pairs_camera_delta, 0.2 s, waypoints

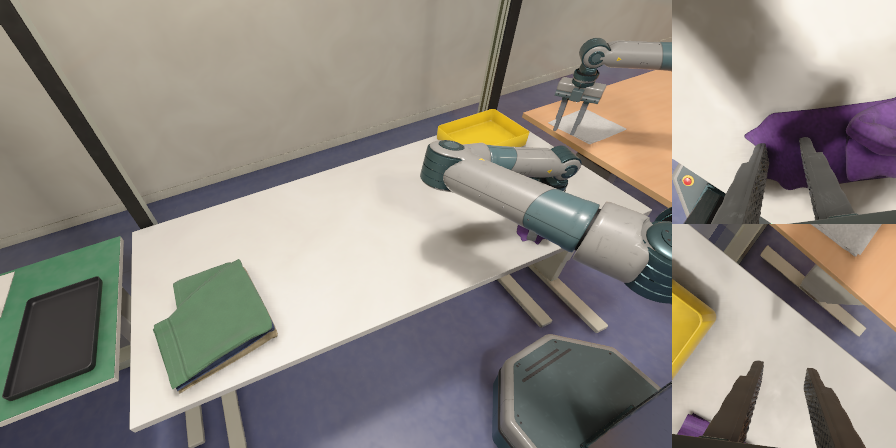R 807 -336 1293, 10 70 71, 78 39 -49, 44. L 603 23 1128, 9 70 71, 39 -68 62, 34. Base. Camera 886, -9 -70 -71

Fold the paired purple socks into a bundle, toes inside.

R: position x=+0 y=+0 z=+0 | L: position x=+1 y=-1 z=+5 rotation rx=-0.2 ry=+0.0 rz=+0.0 grip=-8 | base forward=+0 left=+0 turn_left=+0.0
